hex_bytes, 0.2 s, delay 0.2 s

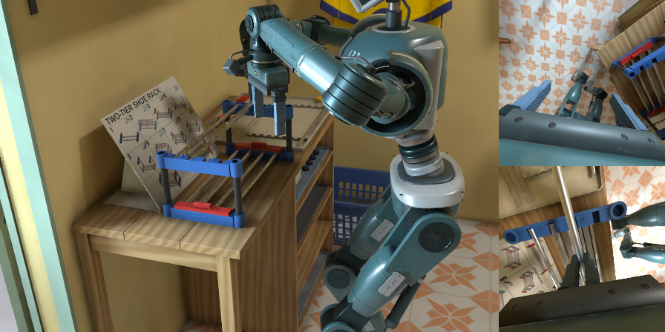R -8 556 1695, 1 100 0, 93 -1 -36, 11. L 20 432 1164, 1 100 0, -34 0 94, 110. Base. Camera 784, -2 42 91, 100 5 0

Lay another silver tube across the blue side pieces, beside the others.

7FA803801800800800FFF800800800800800800000800800800
